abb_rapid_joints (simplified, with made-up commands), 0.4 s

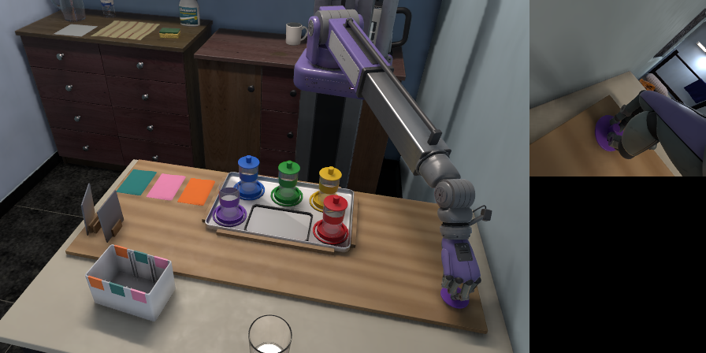R joints -29 81 325 -7 -45 11, 842 448 879, 0 0 -100, 93 37 0, 9, tips 16 36 122, 24 61 123, 6 58 123, -8 30 74, -17 31 65. Torso joints 704. Base. Camera 1564 181 1662, -77 -22 -60, -29 96 2
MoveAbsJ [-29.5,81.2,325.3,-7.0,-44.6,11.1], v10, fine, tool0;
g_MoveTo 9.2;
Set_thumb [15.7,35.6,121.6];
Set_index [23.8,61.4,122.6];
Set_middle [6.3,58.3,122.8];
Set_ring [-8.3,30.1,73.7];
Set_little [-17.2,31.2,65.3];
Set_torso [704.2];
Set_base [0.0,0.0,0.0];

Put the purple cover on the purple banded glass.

MoveAbsJ [-29.1,82.0,320.3,-6.6,-45.4,10.5], v50, fine, tool0;
g_MoveTo 0.0;
Set_thumb [15.7,43.8,118.4];
Set_index [23.5,57.6,122.3];
Set_middle [6.3,52.3,120.8];
Set_ring [-8.2,28.4,67.2];
Set_little [-15.9,30.7,58.4];
Set_base [-0.1,-0.1,0.0];
